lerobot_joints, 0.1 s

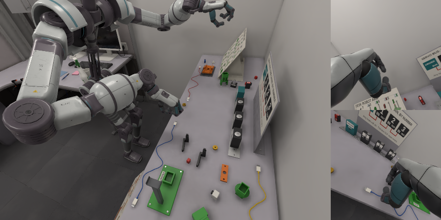R joints 77 59 -88 131 22 -76 83, 556 -185 876, 2 -3 -100, 100 -5 3, 8, tips 24 38 133, 26 78 135, 8 54 93. L joints 52 60 -23 125 19 -68 52, 741 359 1191, 57 8 -82, -81 -11 -58, 7, tips 24 -38 133, 27 -78 135, 8 -54 93. Torso joints 509. Base. Camera 814 -751 1483, -34 66 -67, 92 37 -11
{"right_j1.pos": 77.0, "right_j2.pos": 59.2, "right_j3.pos": -87.9, "right_j4.pos": 131.2, "right_j5.pos": 22.1, "right_j6.pos": -76.5, "right_j7.pos": 83.5, "right_grip.pos": 6, "right_thumb_x.pos": 24.5, "right_thumb_y.pos": 38.2, "right_thumb_z.pos": 132.9, "right_index_x.pos": 26.2, "right_index_y.pos": 78.1, "right_index_z.pos": 135.0, "right_middle_x.pos": 8.4, "right_middle_y.pos": 54.4, "right_middle_z.pos": 93.1, "left_j1.pos": 52.3, "left_j2.pos": 59.8, "left_j3.pos": -23.1, "left_j4.pos": 125.0, "left_j5.pos": 19.5, "left_j6.pos": -68.0, "left_j7.pos": 52.4, "left_grip.pos": 6, "left_thumb_x.pos": 24.3, "left_thumb_y.pos": -38.5, "left_thumb_z.pos": 133.3, "left_index_x.pos": 26.5, "left_index_y.pos": -77.7, "left_index_z.pos": 135.5, "left_middle_x.pos": 8.5, "left_middle_y.pos": -54.1, "left_middle_z.pos": 92.9, "t1.pos": 509.4, "forward.pos": 0.0, "left.pos": 0.0, "turn_left.pos": 0.0}

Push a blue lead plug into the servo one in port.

{"right_j1.pos": 74.1, "right_j2.pos": 57.2, "right_j3.pos": -88.1, "right_j4.pos": 128.0, "right_j5.pos": 18.9, "right_j6.pos": -73.7, "right_j7.pos": 85.0, "right_grip.pos": 6, "right_thumb_x.pos": 24.5, "right_thumb_y.pos": 38.1, "right_thumb_z.pos": 132.9, "right_index_x.pos": 26.2, "right_index_y.pos": 78.7, "right_index_z.pos": 135.0, "right_middle_x.pos": 8.4, "right_middle_y.pos": 54.0, "right_middle_z.pos": 93.2, "left_j1.pos": 52.2, "left_j2.pos": 59.8, "left_j3.pos": -23.1, "left_j4.pos": 125.1, "left_j5.pos": 19.5, "left_j6.pos": -68.0, "left_j7.pos": 52.4, "left_grip.pos": 6, "left_thumb_x.pos": 24.4, "left_thumb_y.pos": -38.3, "left_thumb_z.pos": 133.4, "left_index_x.pos": 26.6, "left_index_y.pos": -78.0, "left_index_z.pos": 135.3, "left_middle_x.pos": 8.5, "left_middle_y.pos": -54.0, "left_middle_z.pos": 93.4, "t1.pos": 509.4, "forward.pos": 0.2, "left.pos": 0.1, "turn_left.pos": 0.0}
